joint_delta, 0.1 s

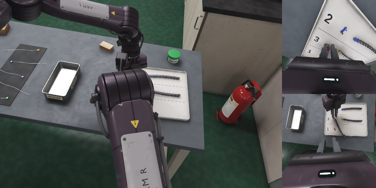R joints 85 16 -74 97 -72 -12 -79, 495 128 188, 25 51 -82, 91 -42 2, 22. L joints 99 32 -127 55 -59 38 27, 619 281 28, -2 -26 -97, 100 -5 -1, 12. Torso joints 687. Camera 351 -202 688, 33 51 -80, 89 -45 8

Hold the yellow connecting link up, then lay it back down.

R500501500501500500500500 L510492521501469469571510
